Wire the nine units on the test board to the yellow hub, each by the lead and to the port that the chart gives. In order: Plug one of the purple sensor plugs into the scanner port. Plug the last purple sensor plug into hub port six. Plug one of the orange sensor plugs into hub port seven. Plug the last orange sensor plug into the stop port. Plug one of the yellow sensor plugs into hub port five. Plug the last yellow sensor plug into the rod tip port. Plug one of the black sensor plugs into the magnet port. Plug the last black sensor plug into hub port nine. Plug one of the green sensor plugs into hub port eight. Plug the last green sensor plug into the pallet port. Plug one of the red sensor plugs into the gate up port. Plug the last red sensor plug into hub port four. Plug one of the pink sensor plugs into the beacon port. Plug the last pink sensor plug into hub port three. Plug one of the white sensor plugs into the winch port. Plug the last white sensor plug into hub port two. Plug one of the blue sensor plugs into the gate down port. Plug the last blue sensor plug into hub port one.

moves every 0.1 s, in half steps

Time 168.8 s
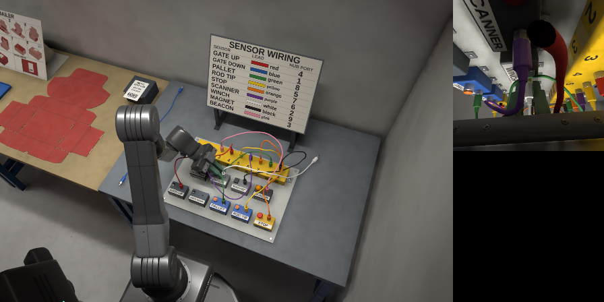C558 R476814421563573474539500592013e428691393

hold
hold
hold
R501498497500500500510
hold
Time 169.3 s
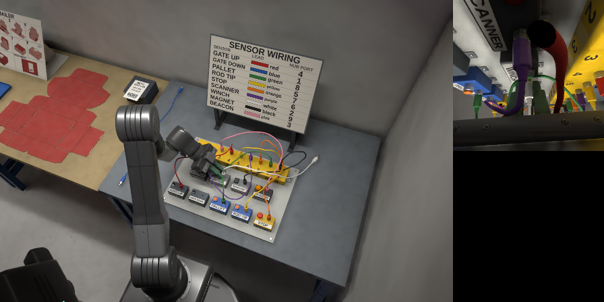C558 R476814421562574474539500592013e428691392

hold
hold
hold
hold
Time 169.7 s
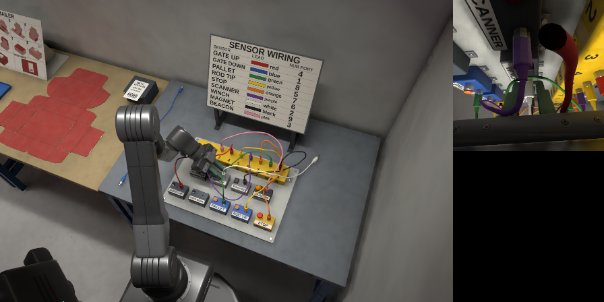C558 R476813421562574474539500592023e428691392

hold
R496494500499500498500
R490486503498500497500
R482472505
R477460508
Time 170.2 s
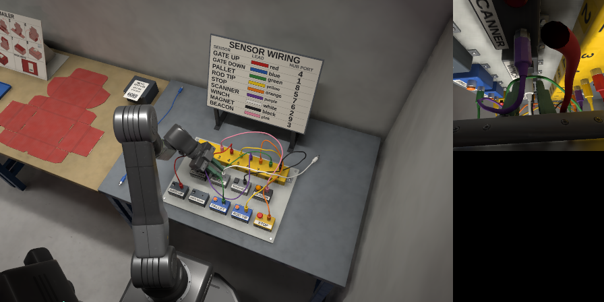C558 R474811422563573473539500592023e427690391

R474446510
R475434509
R478424505
R482420505
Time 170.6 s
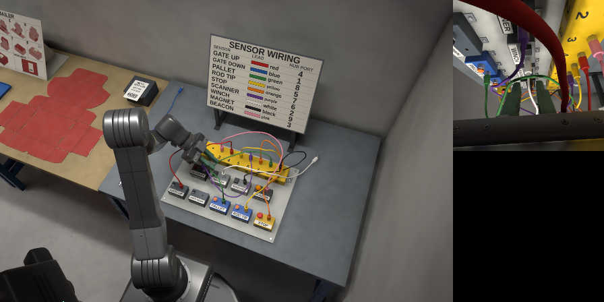C558 R469797424563573473539500592023e424684383

R488430502
R492442502
R497464499
R499484498
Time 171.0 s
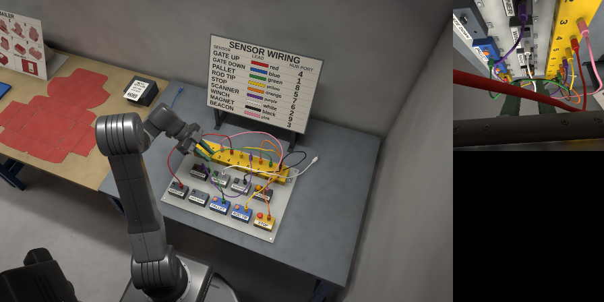C558 R467785425563573473539500592023e423679375

hold
hold
hold
hold
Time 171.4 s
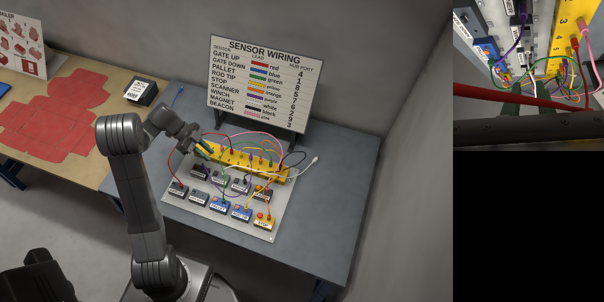C558 R466785425563573473539500592023e423679375

hold
R501464497
R501428497502500499504
R499392498
R506378499504506503508
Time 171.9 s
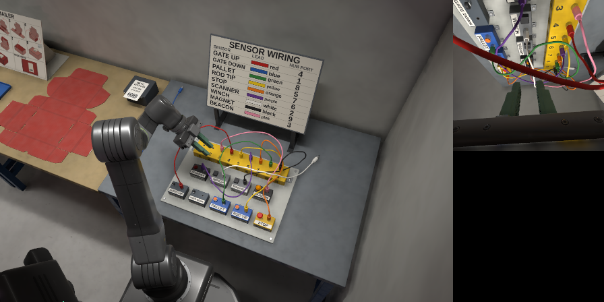C558 R466772425564573474539499592027e424675367

R541394500517532518500
R580426504532556533500
R611466507541568537500
R625494506544568533500
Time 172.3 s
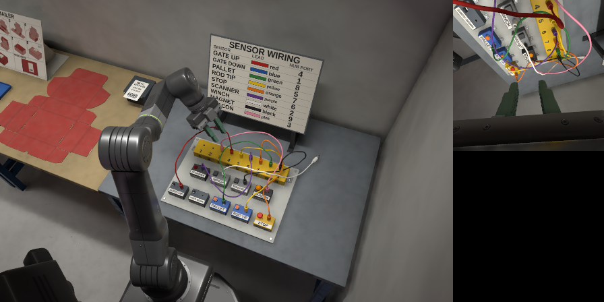C558 R477755425543586472563494577031e433671360

R629512506544564526500
R630520508543558520500
R630530508540554514500
R631538510539552513500
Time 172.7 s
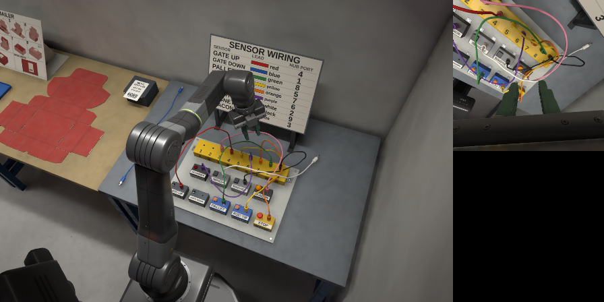C558 R509760428513599490594491533031e449674362

R629546511539552508500
R627554510540552503500
R621564513541554500500
R615574514543554499500
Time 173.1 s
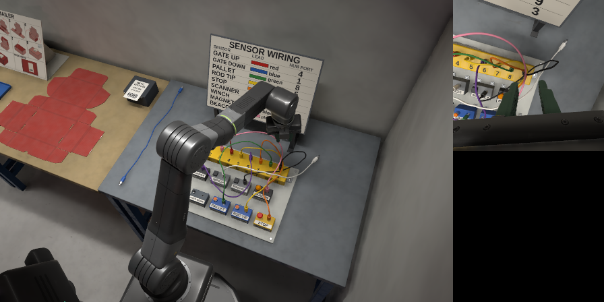C558 R533769430509599512600491497031e464680365

R606586519543556495500
R596596520542556493500
R583606525536550491500
R572612526532542491500
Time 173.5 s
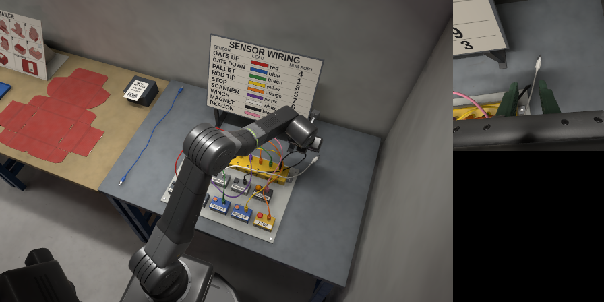C558 R558791434523590537588497452031e478689370

R558612530521528493500
R546606529512516493500
R531584526
R516558521
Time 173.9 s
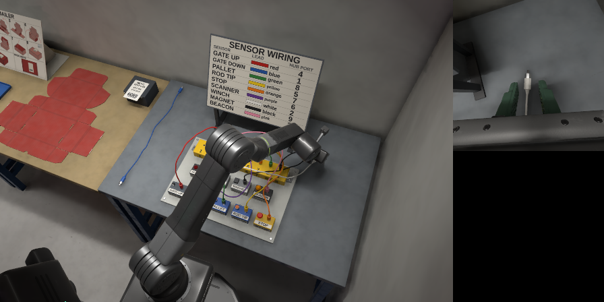C558 R569811440532585542580500440031e489703378

R503528514
R497510506
R496500500
hold
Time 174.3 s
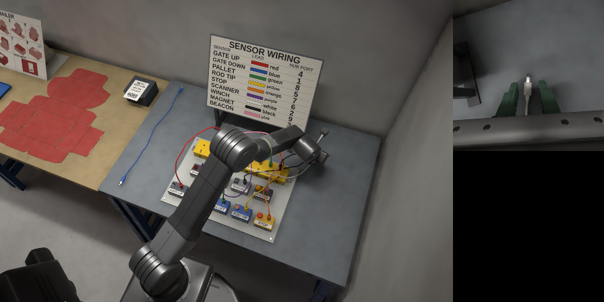C558 R570816442532585542580500440031e490706380

hold
hold
R496498500
R494498501
hold
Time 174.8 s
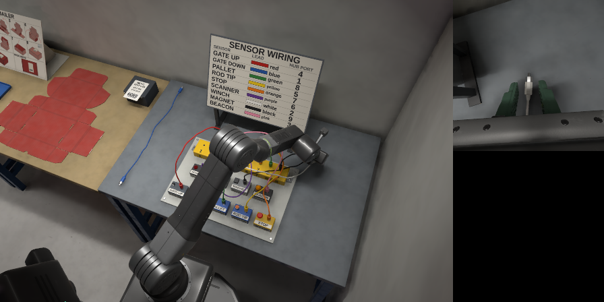C558 R570817442532585542580500440031e490706381

hold
hold
R498510501
R499524503
R500534504
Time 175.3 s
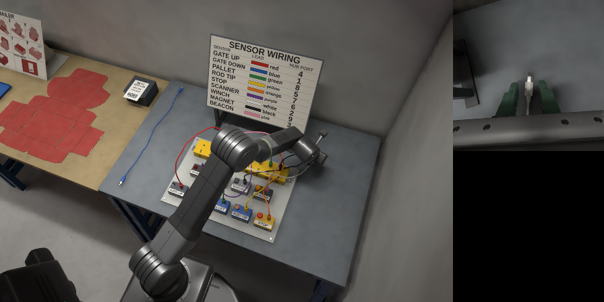C558 R570820443532585542580500440031e491708382

R499534503
R498526501
R499516498
R499508498
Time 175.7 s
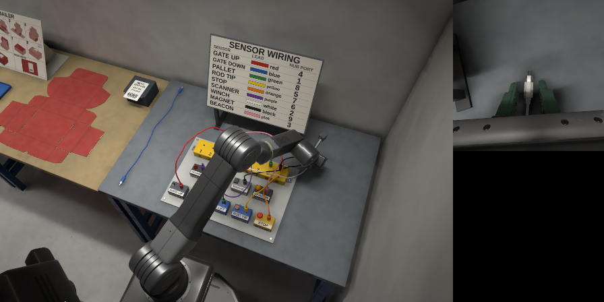C558 R570825443532585542580500440031e493712383

hold
R497498499
R497498499500500500469
hold
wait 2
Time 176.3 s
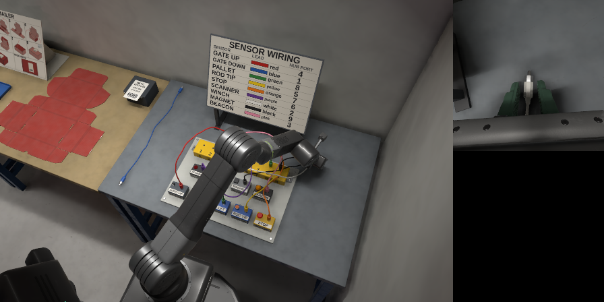C558 R570826443532585542580500440016e493712384

hold
hold
hold
hold
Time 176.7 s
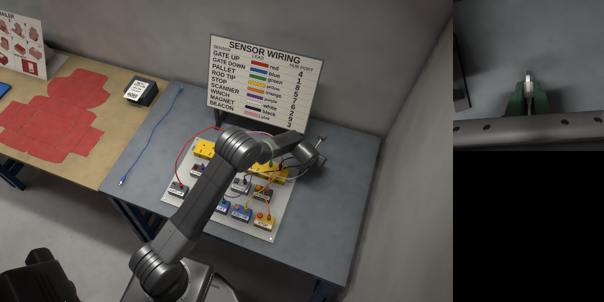C558 R570826443532585542580500440014e493712384

hold
R496466497
R496432497
R493396495
R489380492499498498500
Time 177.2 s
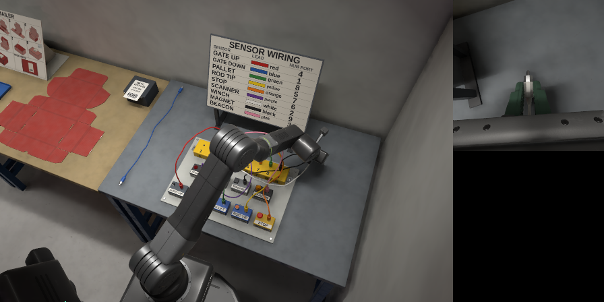C558 R570814443532585542580500440014e489705380

R482368492494488494500
R472370495487478489500
R454374500479464479500
R437384505473452472500
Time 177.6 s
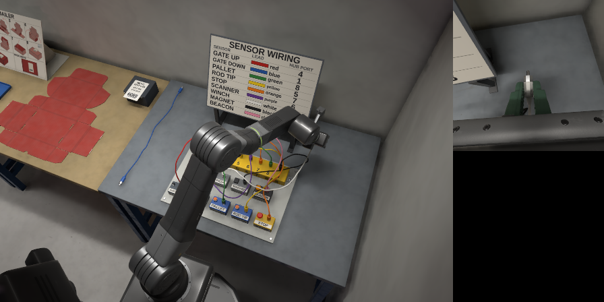C558 R564786442533585540588488454014e478691372

R415404515466442468500
R399424524461436467500
R386448534461440467500
R379468537464448472500
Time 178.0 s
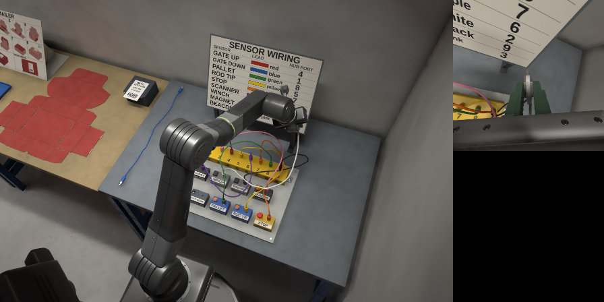C558 R544770447538587533591459502014e461681369

R375484542467458477500
R375494542466464480500
R375504542465468483500
R376510541466474484500
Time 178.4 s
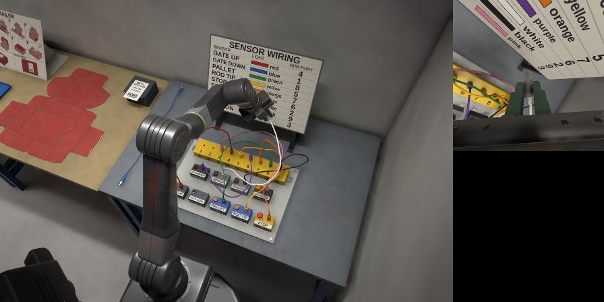C558 R521768455543587523580451535014e448679372

R377516538464480485500
R378520536461484487500
R379528533456488488500
R381534529452492488500
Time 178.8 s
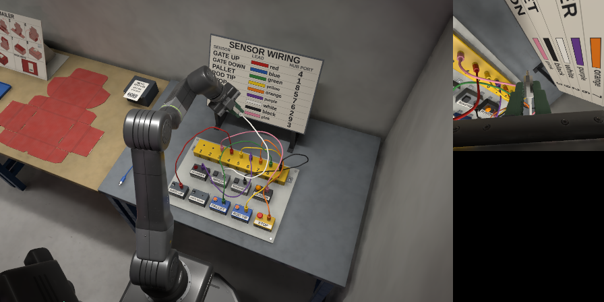C558 R491773464551586503567458561014e437684383

R384540518440498487500
R389550502430504486500
R409568475422510484500
R434584452425512484500
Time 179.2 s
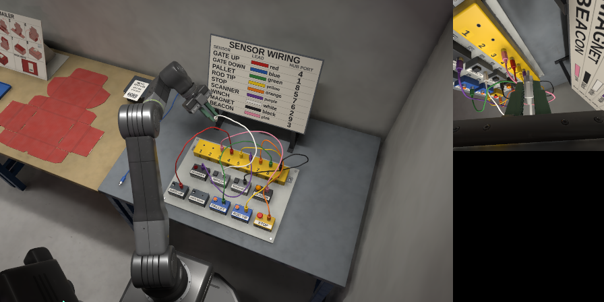C558 R468784465560571463565485574014e424703404

R469594444449510490500
R494594448475506496500
R505578463
R504556482
